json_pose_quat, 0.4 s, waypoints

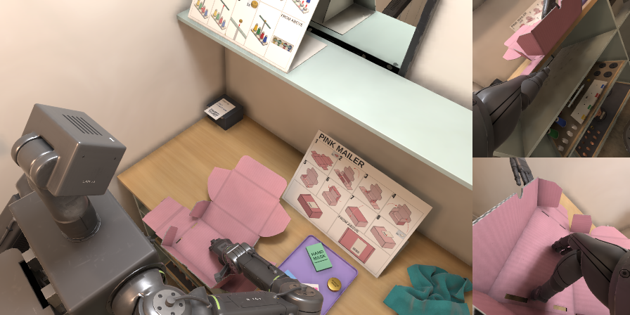R 353 4 863, 1 3 -100, 9 100 3, 81, tips 14 -9 102, 17 89 104, 3 89 105, -11 90 102, -24 88 86. L 146 239 800, 23 -8 -97, -93 29 -24, 25, tips 47 -87 62, 23 -121 81, 3 -129 86, -14 -119 86, -34 -103 72. Base. Camera 31 -453 2052, 42 49 -77, 76 -65 0
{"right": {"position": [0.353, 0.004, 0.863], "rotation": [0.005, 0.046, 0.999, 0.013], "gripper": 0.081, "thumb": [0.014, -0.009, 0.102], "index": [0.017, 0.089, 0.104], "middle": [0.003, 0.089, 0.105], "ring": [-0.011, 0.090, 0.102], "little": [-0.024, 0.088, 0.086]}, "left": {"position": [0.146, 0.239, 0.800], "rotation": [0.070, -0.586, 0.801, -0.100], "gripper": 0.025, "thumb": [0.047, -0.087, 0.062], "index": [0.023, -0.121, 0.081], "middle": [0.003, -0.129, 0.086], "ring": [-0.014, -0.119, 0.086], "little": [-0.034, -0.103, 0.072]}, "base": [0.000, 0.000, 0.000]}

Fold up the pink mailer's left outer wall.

{"right": {"position": [0.352, 0.000, 0.854], "rotation": [-0.001, 0.050, 0.999, 0.001], "gripper": 0.071, "thumb": [0.014, -0.007, 0.103], "middle": [0.003, 0.077, 0.107], "little": [-0.024, 0.089, 0.085]}, "left": {"position": [0.185, 0.214, 0.792], "rotation": [0.071, -0.595, 0.795, -0.099], "ring": [-0.015, -0.122, 0.082]}, "base": [0.000, -0.001, 0.000]}
